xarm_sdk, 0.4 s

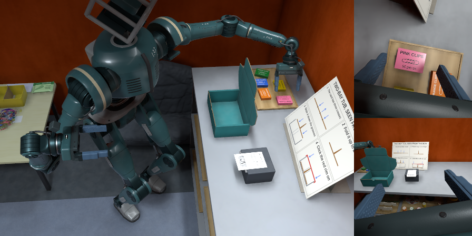R 280 -339 1154, 63 77 -11, 78 -60 18, 110. L 510 547 887, 29 -32 -90, -74 -67 0, 92. Base. Camera 873 -684 1972, -44 51 -74, 76 65 0
right.set_servo_cartesian([279.8, -338.9, 1154.3, 122.0, -77.8, 109.6])
right.set_gripper_position(850)
left.set_servo_cartesian([510.0, 546.6, 886.9, 180.0, -25.6, -47.6])
left.set_gripper_position(707)
base.move(0.0, 0.0, 0.0)

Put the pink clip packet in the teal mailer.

right.set_servo_cartesian([280.2, -338.7, 1154.5, 122.1, -77.8, 109.5])
left.set_servo_cartesian([521.6, 534.7, 832.8, 180.0, -25.7, -47.6])
